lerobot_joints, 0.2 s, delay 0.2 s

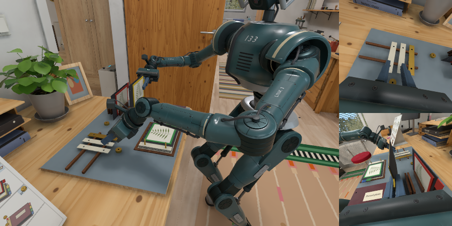R joints 22 56 -27 103 -66 47 -61, 495 -191 902, 39 85 -35, 91 -42 1, 4. L joints 65 37 -75 85 -132 45 31, 646 131 842, 66 -31 -68, -42 -91 0, 29. Torso joints 337. Base. Camera 559 716 1255, -19 -85 -48, -98 21 3
{"right_j1.pos": 22.4, "right_j2.pos": 56.1, "right_j3.pos": -26.8, "right_j4.pos": 102.7, "right_j5.pos": -65.6, "right_j6.pos": 47.2, "right_j7.pos": -60.6, "right_grip.pos": 4, "left_j1.pos": 64.7, "left_j2.pos": 36.6, "left_j3.pos": -75.4, "left_j4.pos": 84.9, "left_j5.pos": -131.8, "left_j6.pos": 44.6, "left_j7.pos": 31.0, "left_grip.pos": 26, "t1.pos": 337.3, "forward.pos": 0.0, "left.pos": 0.0, "turn_left.pos": 0.0}

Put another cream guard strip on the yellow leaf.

{"right_j1.pos": 22.3, "right_j2.pos": 56.0, "right_j3.pos": -26.8, "right_j4.pos": 102.7, "right_j5.pos": -65.5, "right_j6.pos": 47.1, "right_j7.pos": -60.7, "right_grip.pos": 0, "left_j1.pos": 66.7, "left_j2.pos": 30.7, "left_j3.pos": -75.3, "left_j4.pos": 73.0, "left_j5.pos": -126.6, "left_j6.pos": 41.8, "left_j7.pos": 23.6, "left_grip.pos": 26, "t1.pos": 337.1, "forward.pos": -0.1, "left.pos": 0.1, "turn_left.pos": 0.0}
